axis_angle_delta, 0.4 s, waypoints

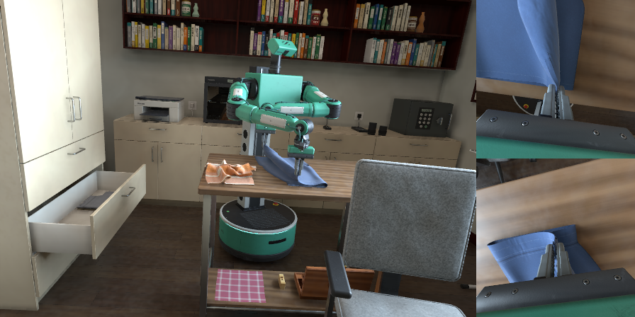R 747 -269 499, -1 -1 -100, -46 -89 1, 6. L 314 -193 524, 0 0 -100, -45 -89 0, 3. Base. Camera 1829 -1127 909, -86 44 -26, 44 90 6

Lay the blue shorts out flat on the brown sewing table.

right position: -0.2 -0.5 -1.7; rotation: -0.56 -0.59 -0.58 0.1; gripper: 0.4
left position: -0.3 -0.7 -2.9; rotation: -0.98 0.17 0.04 0.2; gripper: 0.0
